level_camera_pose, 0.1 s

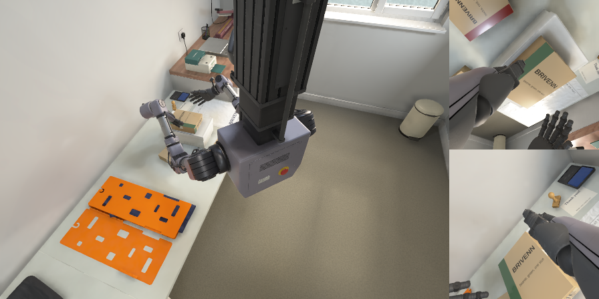R -225 998 1230, -68 29 -68, -53 45 72, 29, tips 55 104 74, 30 143 97, 5 153 102, -20 145 98, -44 122 85. L -328 958 1140, 47 10 88, -12 -98 17, 33, tips 55 -104 74, 30 -143 97, 5 -160 93, -20 -145 97, -44 -123 85. Base. Camera 1259, -3 76 65, 100 4 0
R444750558432529432447545572029t500500500i500500500m500500500r500500500l500500500 L418740535547510588488402517033t500500500i500500500m500500500r500500500l500500500 B500500500

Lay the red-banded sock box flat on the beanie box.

R444748558432529432447545572029r500501498l500501500 L418738534548509587488402517030i500501500m500506508l500499499
